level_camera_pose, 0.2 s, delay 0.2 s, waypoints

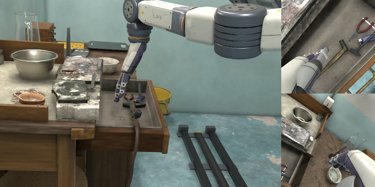R 120 83 1184, 0 100 0, -100 0 9, 96, tips 15 -12 123, 21 106 124, 4 106 125, -13 107 122, -28 104 102. L 53 327 923, 64 77 -6, 76 -64 -7, 29, tips 55 -104 75, 26 -140 101, 4 -154 102, -18 -144 97, -40 -122 87. Base. Camera 442, 3 36 93, 100 -8 0
R530521546500600500400500509096t500500500i500500500m500500500r500500500l500500500 L513582481564577494576436493029t500500500i500500500m500500500r500500500l500500500 B500500500

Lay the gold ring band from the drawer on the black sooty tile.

L510582479555583491582444487029t501500500i501497496m500500499l500499498
